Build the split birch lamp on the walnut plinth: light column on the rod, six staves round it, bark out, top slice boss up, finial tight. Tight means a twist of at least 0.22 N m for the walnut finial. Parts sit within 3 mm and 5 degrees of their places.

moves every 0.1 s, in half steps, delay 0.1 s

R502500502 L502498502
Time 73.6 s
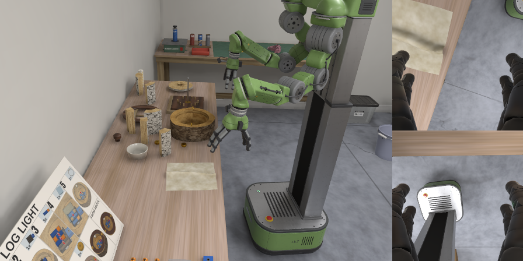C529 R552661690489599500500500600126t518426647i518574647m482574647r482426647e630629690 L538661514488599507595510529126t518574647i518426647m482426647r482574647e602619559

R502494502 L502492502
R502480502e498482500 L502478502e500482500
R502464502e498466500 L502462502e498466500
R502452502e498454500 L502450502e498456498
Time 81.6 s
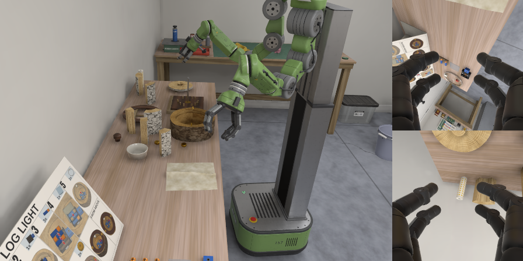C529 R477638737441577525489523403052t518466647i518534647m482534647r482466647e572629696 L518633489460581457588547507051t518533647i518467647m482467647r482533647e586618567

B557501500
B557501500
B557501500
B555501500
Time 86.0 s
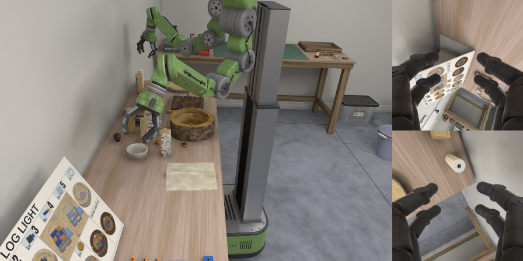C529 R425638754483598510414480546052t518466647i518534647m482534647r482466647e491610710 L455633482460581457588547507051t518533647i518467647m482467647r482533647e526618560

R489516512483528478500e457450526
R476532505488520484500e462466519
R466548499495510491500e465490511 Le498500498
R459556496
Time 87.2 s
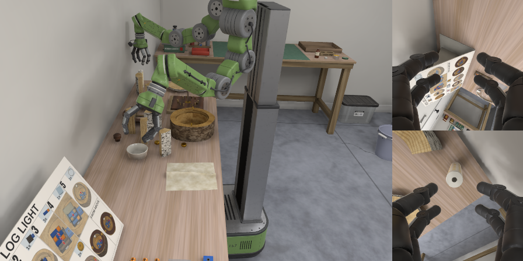C529 R415653755500600500423500564052t518466647i518534647m482534647r482466647e480604714 L455633482460581457588547507051t518533647i518467647m482467647r482533647e526617560

R512542498502500500500t500514496i500480495m500480495r500520495e511516494
R512550498t500503499i500496499m500496499r500504499e509526495 Le498502500
R508548499t500497501i500504501m500504501r500496501
R504544499i500509503m500509503r500491503
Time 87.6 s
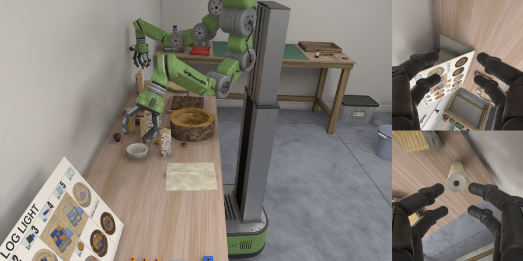C529 R417662755500600500423500564033t518474645i518523644m482523644r482477644e482608713 L455633482460581457588547507051t518533647i518467647m482467647r482533647e527616561

R504544499
R502542500
R502536500
R502528500
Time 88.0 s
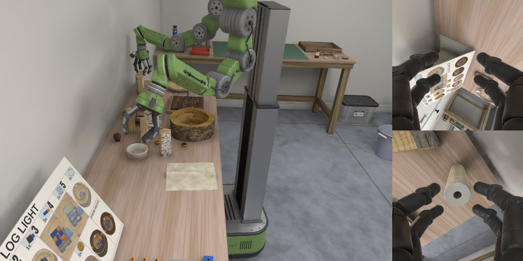C529 R417672755501600500423500564045t518469646i518530647m482530647r482470647e482609713 L455633482460581457588547507051t518533647i518467647m482467647r482533647e527616561

R504516499
hold
hold
hold
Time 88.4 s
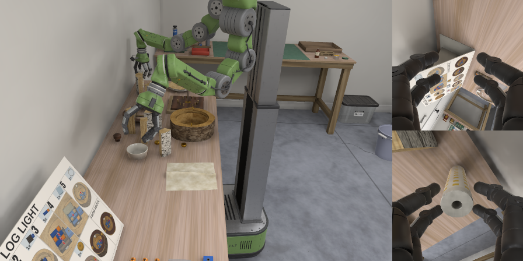C529 R417675755500600500423500564045t518469646i518530647m482530647r482470647e483610713 L455633482460581457588547507051t518533647i518467647m482467647r482533647e527616561

R502498498
hold
R502498498
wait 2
Rt500502501i500497500m500497500r500503500
Rt500508501i500491500m500491500r500509500
Rt500512500i500488500m500488500r500512500
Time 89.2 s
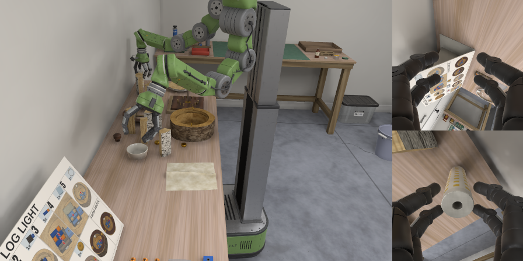C529 R417675755500600500423500564039t518472647i518527647m482527647r482473647e483610713 L455633482460581457588547507051t518533647i518467647m482467647r482533647e527616561

Rt500513500i500487500m500487500r500513500
Rt500507499i500494499m500494499r500506499
Rt500512495i500482493m500485494r500515494
Rt500522488i500466482m500472484r500528484
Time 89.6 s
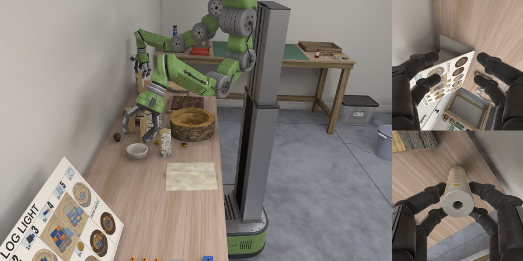C529 R417675755500600500423500564025t518480647i518521647m482514645r482486645e483610713 L455633482460581457588547507051t518533647i518467647m482467647r482533647e527616561

Rt500530483i500456473m500465477r500535477
R502496498i500458474m500475483r500525483
R502488498t500531484i500456473m500474483r500526483
R504476499m500474484r500526484
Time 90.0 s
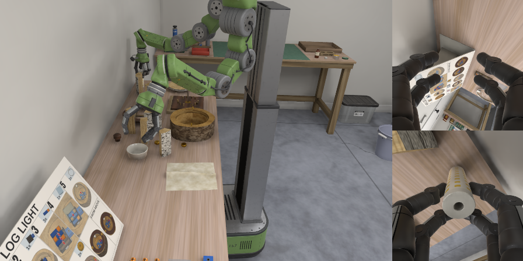C529 R417675754500600500423500564023t518481646i518520646m482505640r482495640e483610713 L455633482460581457588547507051t518533647i518467647m482467647r482533647e527616561

R502458500
R502440500
R504418499
R508402499
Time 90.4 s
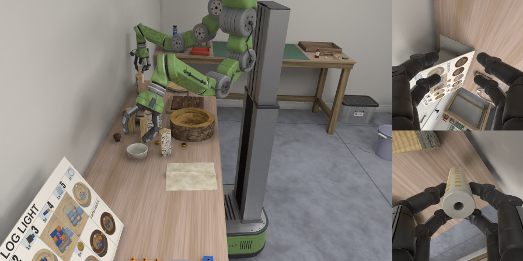C529 R417665755500600501423499564023t518482646i518520646m482505641r482495641e483609713 L455633482460581457588547507051t518533647i518467647m482467647r482533647e527616561

R518396502
R531402502
R543418504500500500500
R547438506503500504500
